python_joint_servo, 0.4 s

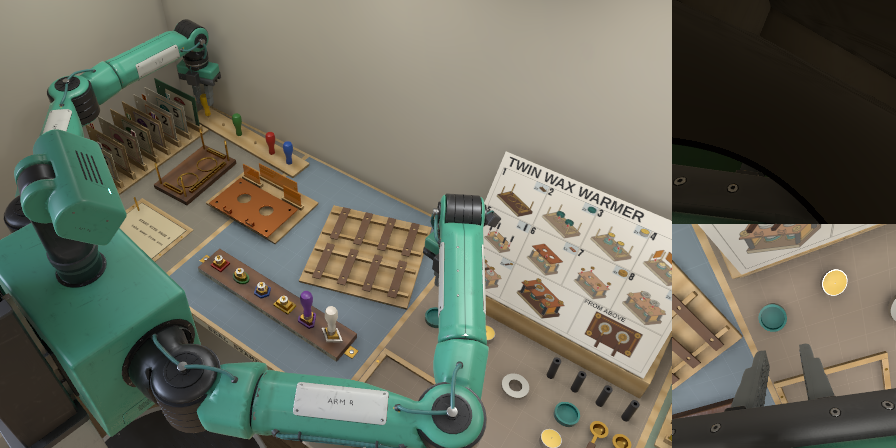R joints 92 57 -80 96 -88 102 -141, 603 -359 145, 0 0 -100, 0 -100 0, 32. L joints 92 55 -92 52 -89 90 -158, 692 602 72, 1 0 -100, 42 -91 1, 25. Torso joints 548. Base. Camera -100 -763 1166, 47 49 -73, 71 -70 -1
right.servo_j([1.605, 0.990, -1.392, 1.672, -1.535, 1.775, -2.457])
right.gripper.move(0.032)
left.servo_j([1.613, 0.958, -1.604, 0.915, -1.548, 1.572, -2.753])
left.gripper.move(0.025)
torso.move(0.548)
base.move(0.000, 0.000, 0.000)

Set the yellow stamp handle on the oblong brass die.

left.servo_j([1.717, 0.993, -1.579, 1.063, -1.554, 1.696, -2.471])
left.gripper.move(0.015)
